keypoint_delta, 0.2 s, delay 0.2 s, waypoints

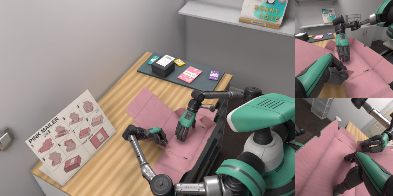R 118 1299 1067, -3 100 0, -61 -2 -79, 96, tips 15 -11 123, 21 105 125, 4 107 124, -12 107 122, -28 105 102. L -15 1245 961, 50 83 -23, -54 9 -84, 0, tips 16 -38 124, 21 -51 126, 4 -52 125, -12 -51 122, -27 -51 109. Base. Camera 2173, -6 69 72, 100 8 0

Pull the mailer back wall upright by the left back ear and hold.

R497516500503495497514503511t501504501i500499500m500497502r500500500l500499501 L536499496456520506452525508t501482493i499509496m500503499r500504499l500502500 B500500500
